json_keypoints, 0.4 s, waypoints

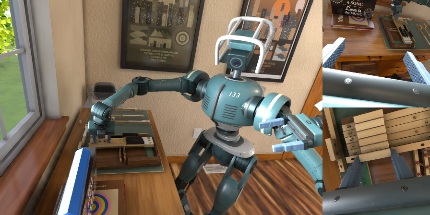R 570 -302 99, -18 -34 -92, -88 47 -1, 51. L 299 291 357, 59 -70 -41, -74 -67 9, 110. Base. Camera 919 441 631, -64 -67 -39, -75 65 11
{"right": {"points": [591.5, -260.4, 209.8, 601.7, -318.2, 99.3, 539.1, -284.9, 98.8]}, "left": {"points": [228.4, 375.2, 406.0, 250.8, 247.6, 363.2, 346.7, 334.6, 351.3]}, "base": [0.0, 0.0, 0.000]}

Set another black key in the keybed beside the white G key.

{"right": {"points": [591.6, -260.1, 192.1, 597.1, -315.1, 81.4, 544.2, -287.1, 81.1]}, "left": {"points": [228.6, 375.3, 406.0, 251.0, 247.7, 363.1, 346.8, 334.7, 351.2]}, "base": [-0.1, -0.1, 0.000]}
